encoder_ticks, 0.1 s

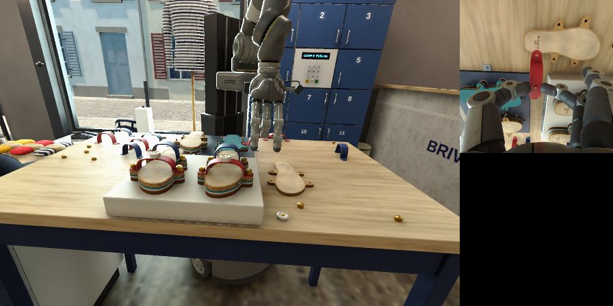R joints 21 32 -25 122 16 36 -24, 394 -303 107, 0 -1 -100, 65 -76 1, 16, tips 0 -22 158, 30 96 176, 0 18 160, -30 95 176. Torso joints 854. Base. Camera 757 -825 284, -65 67 -36, 71 70 3
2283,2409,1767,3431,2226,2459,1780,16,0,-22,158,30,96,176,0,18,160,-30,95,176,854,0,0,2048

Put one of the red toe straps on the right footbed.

2325,2370,1760,3494,2221,2433,1737,1,0,-18,156,30,96,176,0,10,157,-30,95,176,854,0,0,2048
